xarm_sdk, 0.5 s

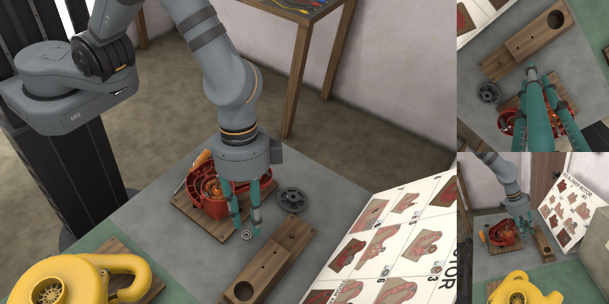R 629 48 72, 27 -10 -96, 13 -98 14, 35. Camera 825 -267 670, -43 53 -73, 77 64 2
arm.set_servo_cartesian([629.3, 47.6, 72.0, 171.6, -14.4, 9.5])
arm.set_gripper_position(230)

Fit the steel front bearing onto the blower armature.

arm.set_servo_cartesian([630.8, 47.7, 44.3, 171.6, -14.5, 9.5])
